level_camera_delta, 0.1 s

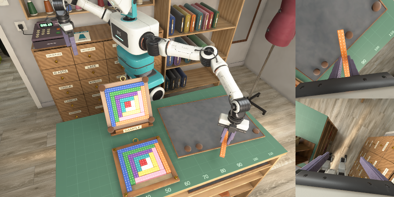R -473 595 1112, 0 100 0, -57 0 82, 128. L 404 860 612, 0 100 0, 92 0 -39, 23. Base. Camera 939, 0 68 74, 100 0 0

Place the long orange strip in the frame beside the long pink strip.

R500500500 L460500465500513500477 B500500500
